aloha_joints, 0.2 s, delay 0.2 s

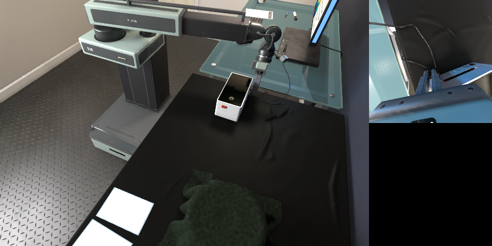R joints -100 259 -20 -92 9, 8 776 25, 34 3 -94, 94 0 34, 9. Torso joints 513. Camera 870 798 689, -60 -27 -75, -42 91 1
[-1.737, 0.259, -0.345, -1.600, 0.158, 0.08, 0.513]

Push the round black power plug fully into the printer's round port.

[-1.738, 0.257, -0.346, -1.603, 0.160, 0.00, 0.513]
